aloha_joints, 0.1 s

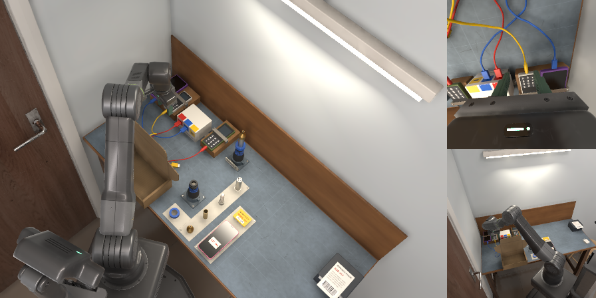R joints -10 57 63 -2 58 49, 697 42 103, 5 -3 -100, 60 80 1, 50. Torso joints 467. Base. Camera -320 -318 1644, 50 5 -86, 22 -97 7
[-0.180, 0.989, 1.097, -0.043, 1.010, 0.847, 0.46, 0.467, 0.000, 0.000, 0.000]

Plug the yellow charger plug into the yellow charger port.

[-0.117, 0.888, 1.173, 0.041, 1.099, 0.901, 0.46, 0.467, 0.000, 0.000, 0.000]
